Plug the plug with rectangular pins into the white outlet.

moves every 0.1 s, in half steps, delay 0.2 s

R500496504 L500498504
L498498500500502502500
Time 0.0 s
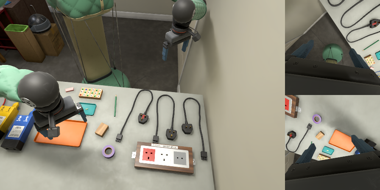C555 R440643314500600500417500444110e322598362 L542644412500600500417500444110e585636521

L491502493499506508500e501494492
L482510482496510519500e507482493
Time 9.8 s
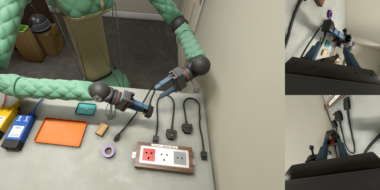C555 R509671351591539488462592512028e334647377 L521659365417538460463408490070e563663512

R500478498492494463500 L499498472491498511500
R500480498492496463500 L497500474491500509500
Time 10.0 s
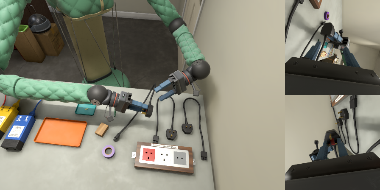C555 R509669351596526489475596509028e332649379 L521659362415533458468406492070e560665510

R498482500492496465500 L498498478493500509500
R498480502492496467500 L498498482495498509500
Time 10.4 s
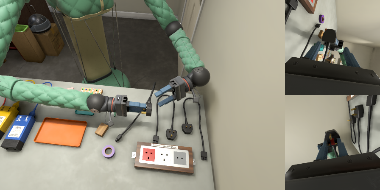C555 R508665349600498491502600502028e331643376 L520660356413524456475403498070e554668505

R498486502496496478500 L499496490494500505500
R498490504497498486500 L501498494
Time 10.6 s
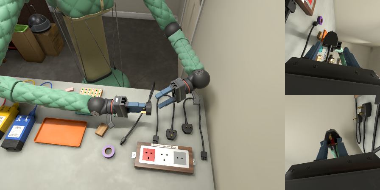C555 R508664349599488493513599501028e332641374 L520660354413521456477403499070e552669503

L500496498498500502500
hold
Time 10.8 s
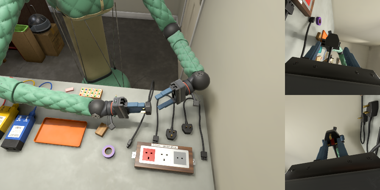C555 R508663349598480494520598499028e333641374 L520660352413519455479402501070e551669502

hold
hold
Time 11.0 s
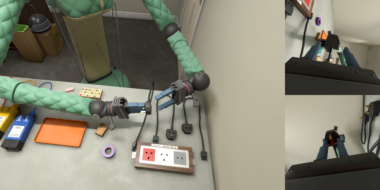C555 R508663349598479494521598499028e333641374 L520660352412518455479402501070e550669501

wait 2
R503496506
R505496506
hold
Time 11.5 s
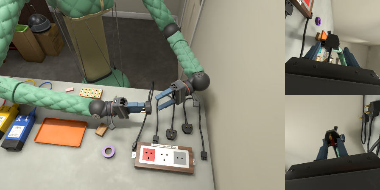C555 R508663349598480494520598499028e333641374 L520660352412518455479402501070e550669501

hold
L477502492500498500496e492498481
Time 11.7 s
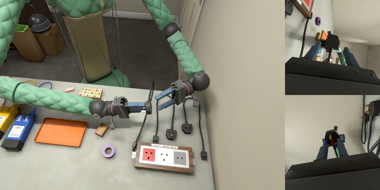C555 R508662349598479494520598499028e333641374 L520660352412518455479402501070e550669501

L456506482500498500494
L456504480
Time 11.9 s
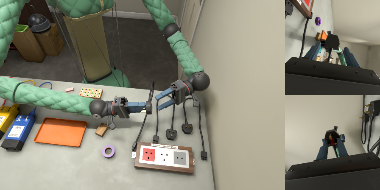C555 R508663349598480494520598499028e334641374 L520660352412518455479402501070e550669501

L464502486
R500498504 L483502496
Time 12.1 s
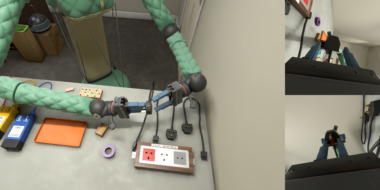C555 R508663349598480494520598499028e333642374 L515661350413518455479402501064e549670500

L496498500500500502500
hold
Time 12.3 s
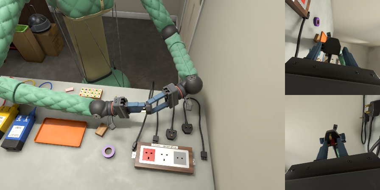C555 R508663349598479494520598499028e334642374 L511662348413518455479402501064e547670498

L500496504500500500460
L500498504500500500460
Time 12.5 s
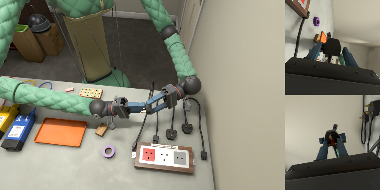C555 R508663349598480494520598499028e334642374 L511662347413518455480402501064e546671498

L500498502500500500460
L500496502500500500490
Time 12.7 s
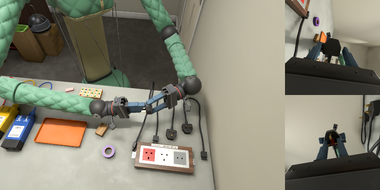C555 R508663350598480494520598499028e334642374 L511662347413517455480402501063e546671498

L500496504500500500490
L500496504500500500490
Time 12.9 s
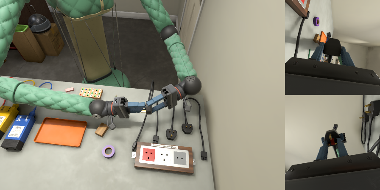C555 R508663349598480494520598499028e333642374 L511662347413517455480402501049e546671497

hold
hold
hold
